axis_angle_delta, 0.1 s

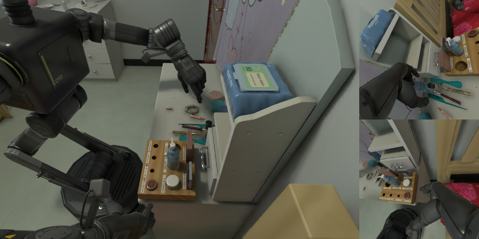R 446 -351 164, -41 67 -62, 87 7 -49, 96, tips 15 -12 123, 21 106 124, 4 106 125, -13 107 122, -28 104 102. L 545 39 214, 21 12 -97, -71 71 -6, 42, tips 15 -8 125, 15 -86 126, 7 -44 74, -10 -40 66, -22 -39 60. Base. Camera 608 -510 639, -14 69 -71, 98 20 0

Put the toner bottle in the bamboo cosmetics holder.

right position: 0.0 0.0 0.0
left position: 5.5 1.6 -0.6; rotation: -0.49 0.64 0.58 8.6; thumb: 0.0 0.0 0.0; index: 0.0 0.0 0.0; middle: 0.0 0.0 0.0; ring: 0.0 0.0 0.0; little: 0.0 0.0 0.0
base: 0.0 0.0 0.0
